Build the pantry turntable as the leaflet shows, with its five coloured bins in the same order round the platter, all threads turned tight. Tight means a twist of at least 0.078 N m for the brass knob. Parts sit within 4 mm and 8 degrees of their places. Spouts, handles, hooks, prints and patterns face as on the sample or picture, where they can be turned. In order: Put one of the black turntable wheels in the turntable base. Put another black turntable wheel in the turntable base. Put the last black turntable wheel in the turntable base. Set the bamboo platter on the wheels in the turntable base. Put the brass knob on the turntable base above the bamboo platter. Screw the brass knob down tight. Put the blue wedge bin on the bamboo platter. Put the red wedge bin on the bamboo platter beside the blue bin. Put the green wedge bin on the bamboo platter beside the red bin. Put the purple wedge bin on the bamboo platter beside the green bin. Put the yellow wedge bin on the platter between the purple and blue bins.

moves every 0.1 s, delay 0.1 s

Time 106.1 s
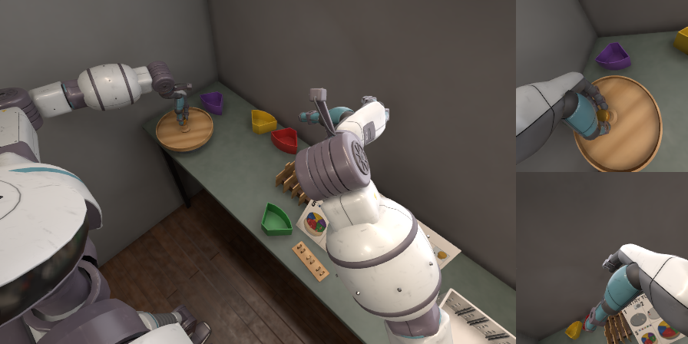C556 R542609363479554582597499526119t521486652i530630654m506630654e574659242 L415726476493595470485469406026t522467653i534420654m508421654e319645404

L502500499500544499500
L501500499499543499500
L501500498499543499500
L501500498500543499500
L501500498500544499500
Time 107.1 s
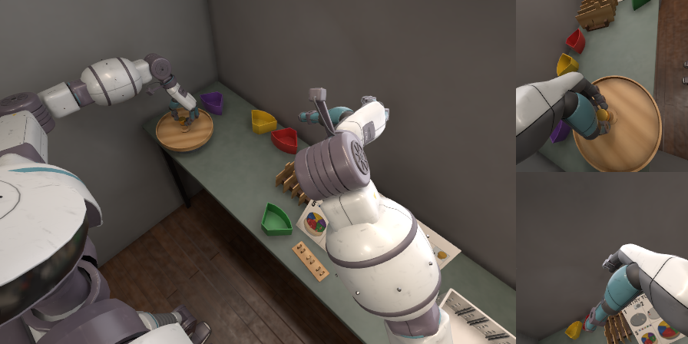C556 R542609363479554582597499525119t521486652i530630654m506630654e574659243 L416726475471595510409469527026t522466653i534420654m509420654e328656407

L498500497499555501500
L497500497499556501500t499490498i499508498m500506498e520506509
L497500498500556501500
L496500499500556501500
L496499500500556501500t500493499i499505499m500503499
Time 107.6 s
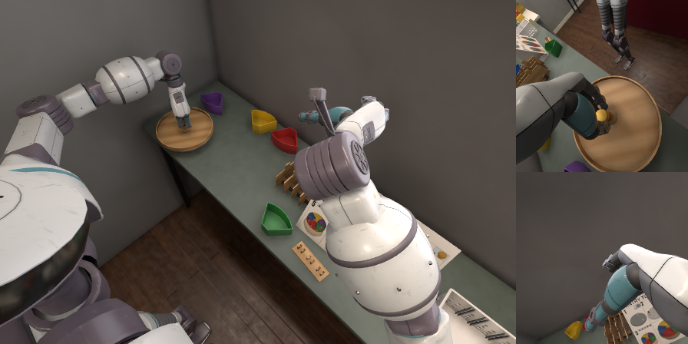C556 R542609363479554582597499525119t521486652i530630654m506630654e574659243 L415726475494595531478468592025t521466653i534420654m509420654e337659411

L496499501500556502500t500498500i500501500m500501500
L497500501500549502500t501500500i500499500m500499500
L499500501500528501500t501501500
Li500499500m500499500
Lt500501500i500499500
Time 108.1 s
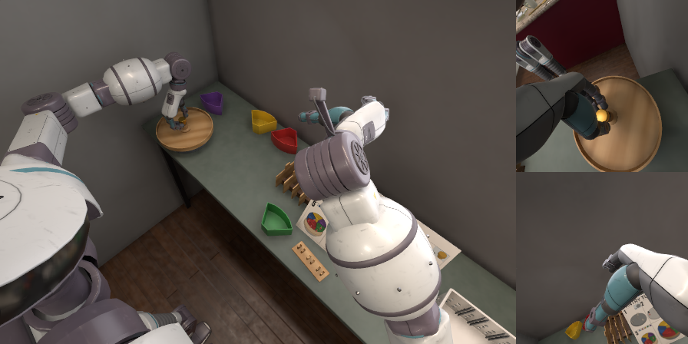C556 R542609363479554582597499526119t521486652i530630654m506630654e574659243 L415726475517595526550469581029t521468653i535418655m509418655e339658412

Lt500504500i500496500m500496500
Lm500496500
hold
Lt500500499i499498500m500498500
L500500499500493500500t500499500
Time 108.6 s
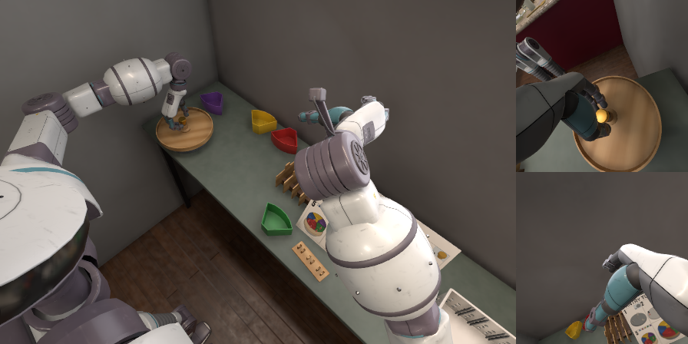C556 R541609363479554582597499526119t521486652i530630654m506630654e574659243 L415726475517595527549469581037t521472653i535414655m509414655e339658412

L502500499500471500500
L503500499500452500500
L503501500499444500500e496502497
L503500501499442500500
L502499502500442500500
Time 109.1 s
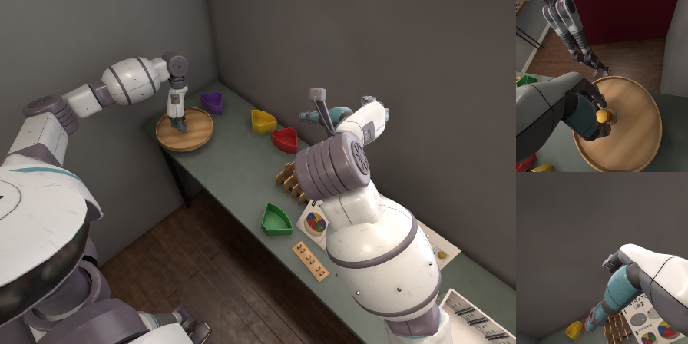C556 R542609363479554582597499526119t521486652i530630654m506630654e574659243 L415726475494595531484469594037t521470653i534413655m509413655e337660411

L502500502500443499500
L502500503500444499500
L501500504500445499500
L501500503501447499500
L500500503501449499500e477478493
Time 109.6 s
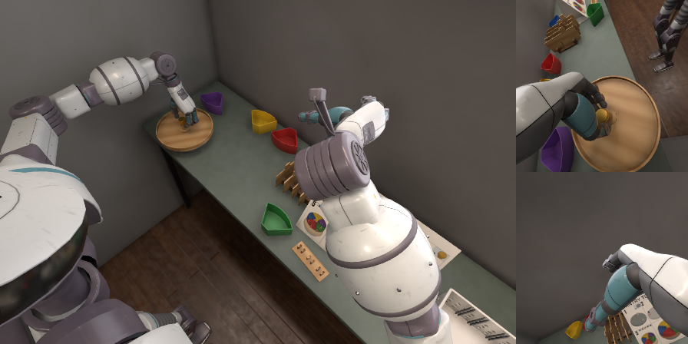C556 R541609363479554582597499526119t521486652i530630654m506630654e574659242 L415726475470595510410468531037t521470653i534413655m509413655e328656407

L500499503501452499500
L499499504501454499500
L498500503501456499500
L498500503501456500500
L498500502501456500500
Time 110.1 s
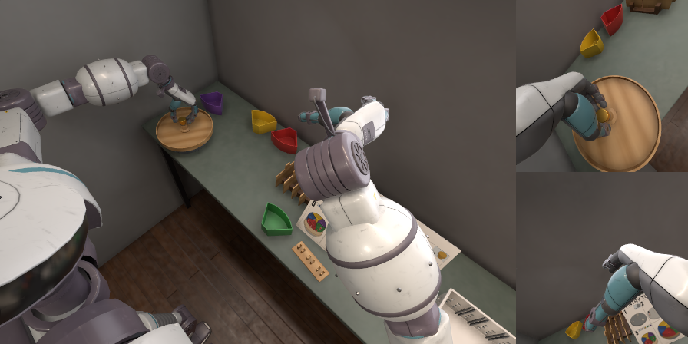C556 R541609363479554582597499526119t521486652i530630654m506630654e574659243 L415726476473595483419468450037t521470653i534413655m509413655e320647405

L497500502501456500500
L497500502501456500500
L497500501501455500500
L497500501501453500500
L497500500500451501500
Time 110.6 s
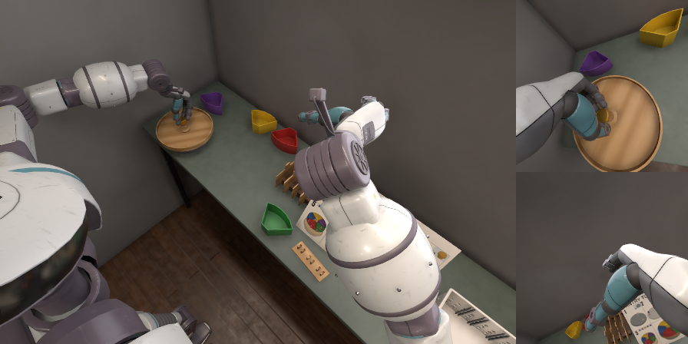C556 R541609363479554582597499526119t521486652i530630654m506630654e574659243 L415726476495595469484469406037t521470653i534413655m509413655e319645404

L497500499500449501500
L498500499500447501500
L498501498500445501500
L498501496499443501500t500499500i500501500m500501500e522527505
L498500496499443502500t500495500i500504500m500505500
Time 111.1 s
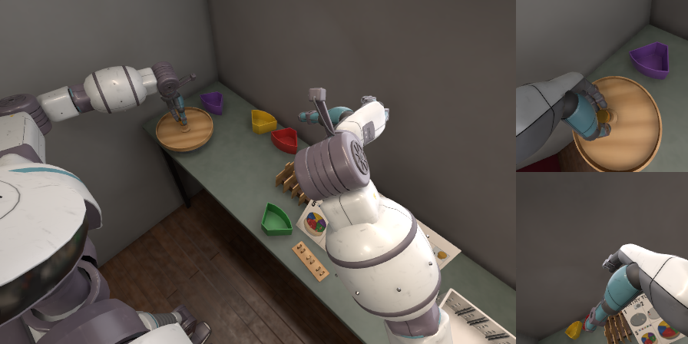C556 R541609363479554582597499525119t521486652i530630654m506630654e574659243 L415726476524595480570468436037t521470653i534413655m509413655e326657406

L499500496499443502500t500494500i500506500m500506500
L500502496499458502500t500499500i500506500m500506500
L500501499499481502500i500506500m500506500
Li500501500m500506500
L500500500t501495499i500502499m500501499
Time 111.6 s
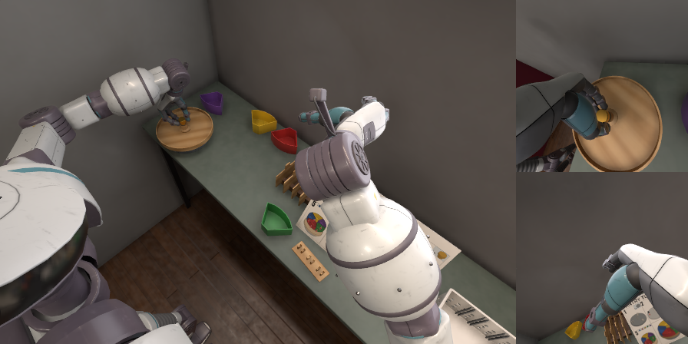C556 R542609363479554582597499525119t521486652i530630654m506630654e574659242 L414726476531595500595469498028t520469654i534420655m509421655e334667406

Lt502490498i500503499m500502498
L501500501500515500500t502487497i499505498m500504497
L501500503500539500500t501490498i499504499m500504498
L500500504500554499500
L501499503500557499500t501491498i499505499m500505498
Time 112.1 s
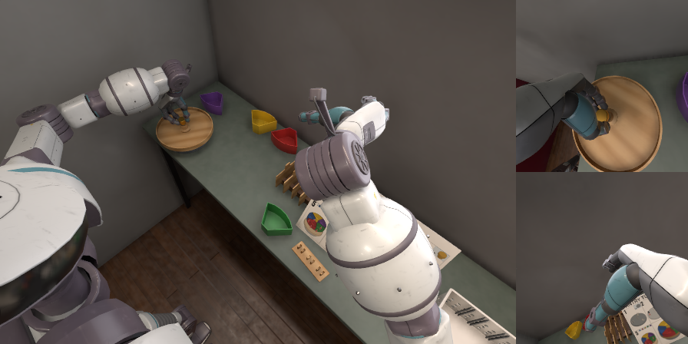C556 R542609363479554582597499526119t521486652i530630654m506630654e574659242 L415726476528595488588470463026t521467653i534420654m509420654e329660406

L501499503500557499500t502489498e478468497
L502500503500556499500t501488497i499506498m500506498
L503499502501554499500m500505498
L503499501501552499500
L502499500500550498500
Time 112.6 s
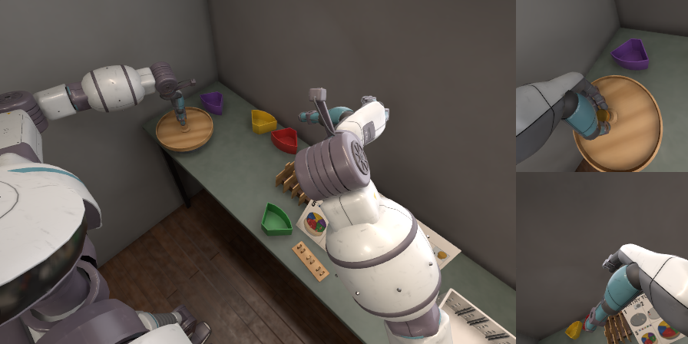C556 R542609363479554582597499526119t521486652i530630654m506630654e574659242 L415726476502595469512469406025t522467653i533420654m509421654e321648404

L502499500500547498500
L502499500500545499500
L502499499500544499500
L502499499500544499500t499489498
L501499498499544499500
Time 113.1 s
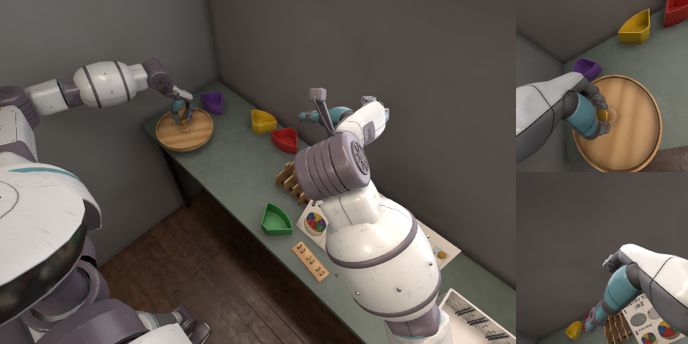C556 R542609363479554582597499526119t521486652i530630654m506630654e574659242 L415726476478595478435469431025t522466653i534420654m509421654e320646404

L501499498499544499500
L501499498499544499500
L500499497500546500500
L500500497500548500500
L500500497499550500500
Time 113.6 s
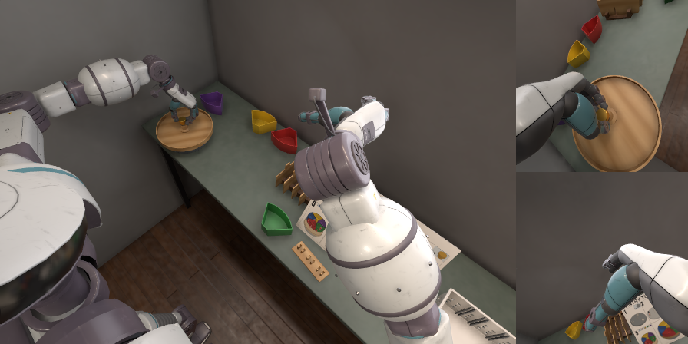C556 R542609363479554582597499525119t521486652i530630654m506630654e574659242 L415726476469595503405469504025t521465653i534419654m509420654e326653406

L499499497499552500500e522514509
L498499497499554501500
L498500497499556501500
L497499498499558501500
L497499498500558501500
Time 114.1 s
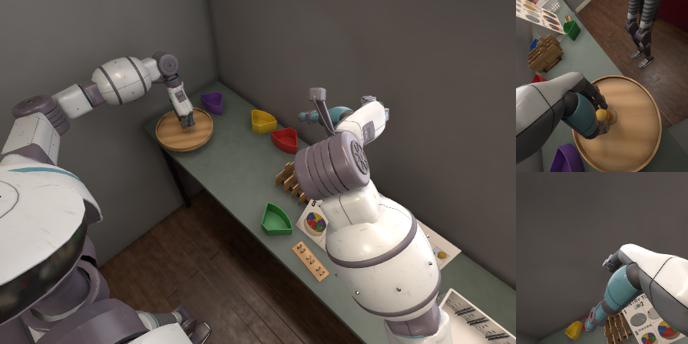C556 R542609363479554582597499525119t521486652i530630654m506630654e574659242 L415726475486595528453469583025t521465653i534420654m509420654e336659410

L496499499500558501500t500493498i500505499m500505498
L496499500500558501500t500498500i500502500m500502500
L497499501500553502500t501500500i500499500m500499500
L498499500500533502500t500501500
Li500499500m500499500
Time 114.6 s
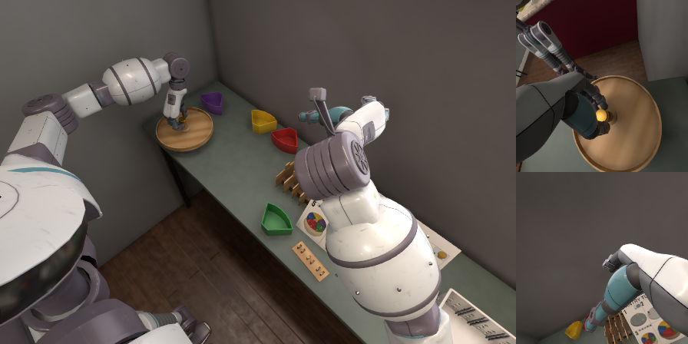C556 R542609363479554582597499525119t521486652i530630654m506630654e574659242 L415726475516595527546469583028t521467653i534418655m509419655e339658412

Lt500501500i500499500m500499500
L500500500500500500500t500502500i500497500m500497500
Lt500504500i500496500m500495500
Li500497500
Lt501502500
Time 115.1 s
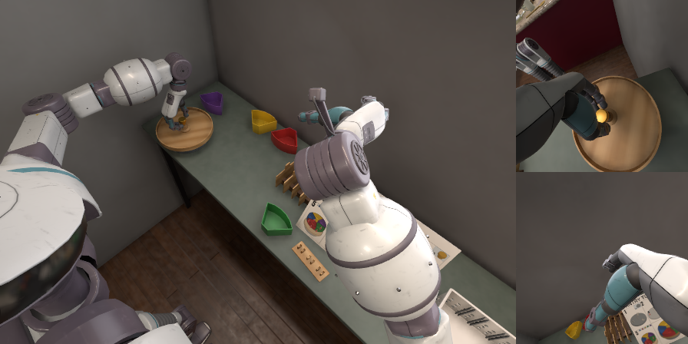C556 R541609363479554582597499526119t521486652i530630654m506630654e574659242 L415726475516595526550469581036t520471653i534414655m509414655e339658412

L500500500499496500500t501500500
L501500500497477501500e505502502
L503500500495458502500
L504500501494449501500
L503499502494447500500
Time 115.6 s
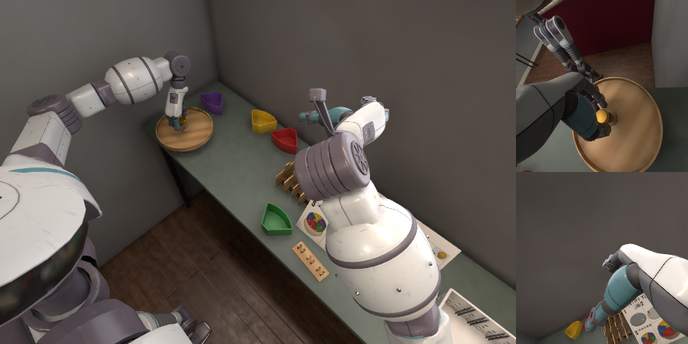C556 R542609363479554582597499525119t521486652i530630654m506630654e574659243 L415726475501597525502475597037t521471653i534414655m509413655e341661412

L501499502493447498500i500499500
L500500502494447497500
L499500502495447495500e469489488
L499500502496447495500
L499499503499447496500
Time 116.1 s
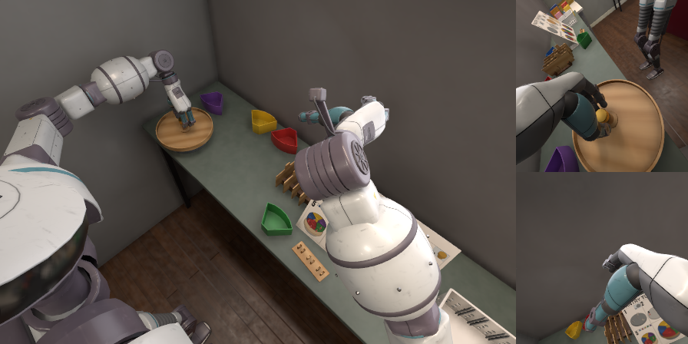C556 R541608363479554582597499526119t521486652i530630654m506630654e574659242 L415726476488599507417486555037t521471653i534413655m509413655e330658407

L499500502501448498500
L500498501501453498500
L500499501501459498500
L500500501501463499500
L500500501501466499500
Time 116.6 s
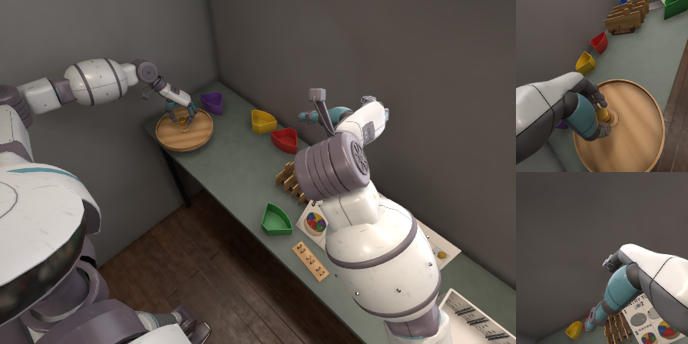C556 R541609363479554582597499526119t521486652i530630654m506630654e574659242 L415726476487599496405486474037t521471653i534413655m509413655e315639402

L500500500502469499500
L499500500502470499500
L499500500501470500500
L499500500501470500500
L500500500501470500500
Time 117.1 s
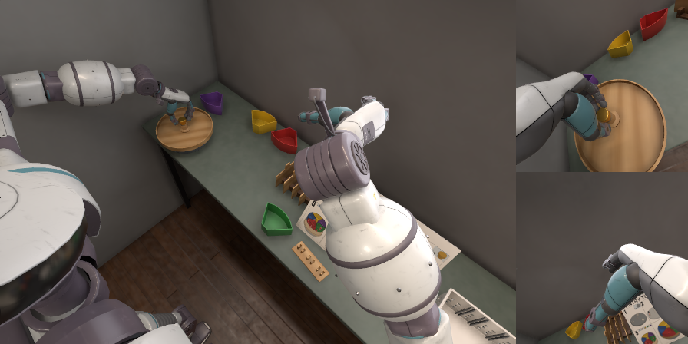C556 R541609363479554582597499526119t521486652i530630654m506630654e574659242 L415726476492599490435487425037t521471653i534413655m509413655e313630402

L500500500501469500500
L500501500500464500500
L499500500500459501500
L499500499500454501500e513539504
L499500499500450501500
